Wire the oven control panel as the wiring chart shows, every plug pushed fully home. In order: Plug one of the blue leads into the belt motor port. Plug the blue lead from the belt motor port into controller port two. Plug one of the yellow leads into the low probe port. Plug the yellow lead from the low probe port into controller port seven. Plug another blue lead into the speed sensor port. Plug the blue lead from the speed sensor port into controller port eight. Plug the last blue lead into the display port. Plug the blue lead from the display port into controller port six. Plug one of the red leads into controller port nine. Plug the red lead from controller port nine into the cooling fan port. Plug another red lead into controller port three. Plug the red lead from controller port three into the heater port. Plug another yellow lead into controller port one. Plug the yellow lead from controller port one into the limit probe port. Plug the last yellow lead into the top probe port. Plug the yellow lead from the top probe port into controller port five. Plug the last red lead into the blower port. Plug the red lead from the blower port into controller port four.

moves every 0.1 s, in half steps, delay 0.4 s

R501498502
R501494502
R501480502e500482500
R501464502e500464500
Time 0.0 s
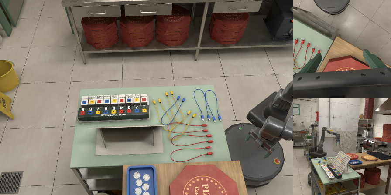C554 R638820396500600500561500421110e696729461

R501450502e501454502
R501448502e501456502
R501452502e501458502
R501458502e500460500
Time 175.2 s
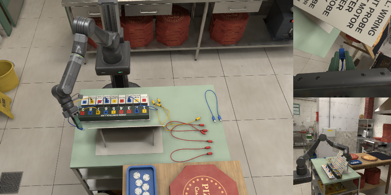C554 R401827432539573444565435460014e411735537

R501486575490446535500
R500496578493444532500
R500504581493442529500
R500516581496440525500
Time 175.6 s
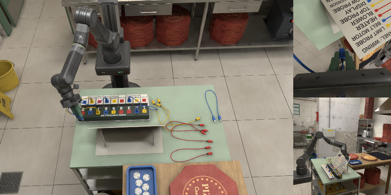C554 R401819445537579451590456497014e414727547

R499526576496438521500
R499542567495438516500
R498556557498438513500
R500566544498436508500
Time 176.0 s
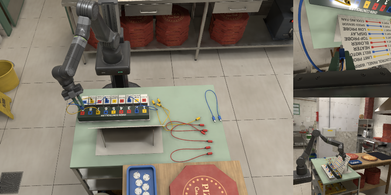C554 R401819462537585461590478538014e416722556

R499570531495436503500
R498570522492440498500
R500566516491444496500
R501560511490450494500
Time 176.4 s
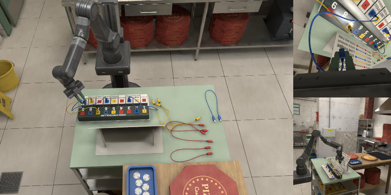C554 R401829475541588478565489575014e414722556

R502552508489456493500
R502544508488462491500
R501540506491468492500
R502536503494478494500
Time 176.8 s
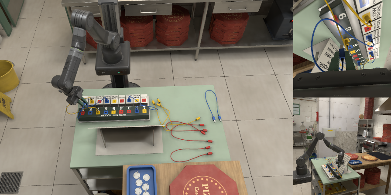C554 R401844479549587493526493596014e409730545

R502530503497488495500
R502516503501494497500
R502504503500498500500
hold
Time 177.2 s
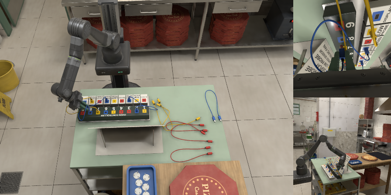C554 R401854480556583501500499600014e404737536

hold
hold
R501500502
R504502502
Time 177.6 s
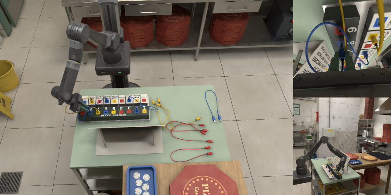C554 R401857480557582503496500600014e403741533

R505504502
R505504502
R504506502
R502508503
R502508503
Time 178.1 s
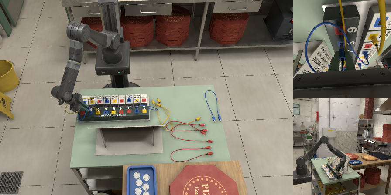C554 R401858480557582502496500600014e403741533

R501508502
R501510502
R501512502
R503512501
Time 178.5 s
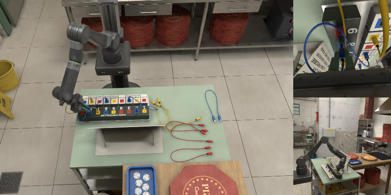C554 R402859480557582502496500600014e403741532

R503514501
R503514501
R503516501
R503520501
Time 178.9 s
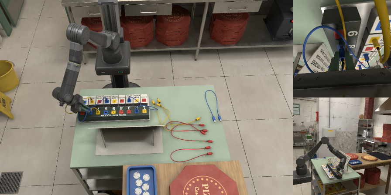C554 R402861480557582503496500600014e402742531

R503520501
R501500502500500500500
R503500501
hold
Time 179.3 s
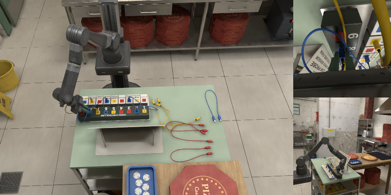C554 R402863480558582503496500600014e402744530

hold
hold
hold
R503500501498500501511
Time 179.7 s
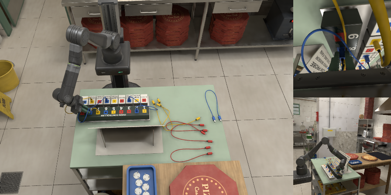C554 R402863480558582503496499600014e402744530

hold
R503500501499500503500
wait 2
R495484503496502500500
R484462500492504502500
R473440497489506504500
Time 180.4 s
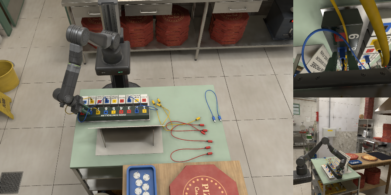C554 R402863480557582503496500600025e402744530

R470426496487506505500
R475410496483504507500
R479394496480504509500
R485380494476502511500
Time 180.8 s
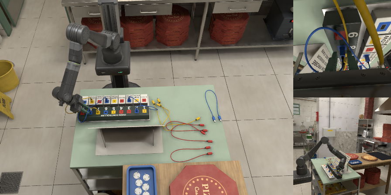C554 R400860480556583500497503600025e402741533

R493372495474500510500
R504370495474498510500
R519370496474496510500
R544380500475492509500
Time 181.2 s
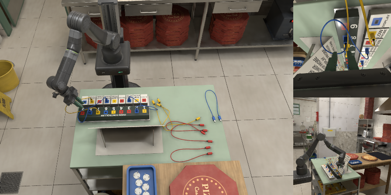C554 R394841479552585487500515599025e404730545

R571394504479486507500
R598420507485480506500
R618450509491474505500
R628480510496468509500
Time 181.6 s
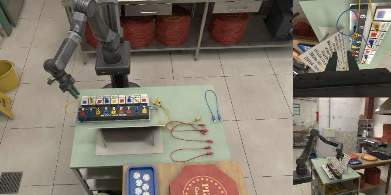C554 R394813477545585471497533594025e413719564

R629500512497462520500
R627516513498458529500
R624524512496456534500
R622530512496454537500
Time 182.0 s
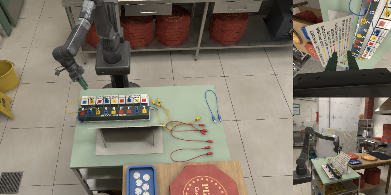C554 R414796478545584468482544588025e423713577

R621534510494454538500
R620536508492454539500
R617538507488454539500
R616542506485454538500
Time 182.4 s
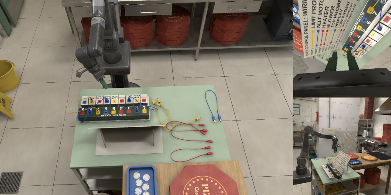C554 R441798480535591479449538577025e431713580

R616542506484456537500
R617542503483458535500
R616542501482460533500
R616544499480462530500
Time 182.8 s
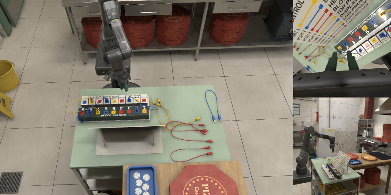C554 R467806481513598482417521552025e441714576

R616544499478466526500
R616546499478468522500
R616546499476472518500
R616546499476476514500
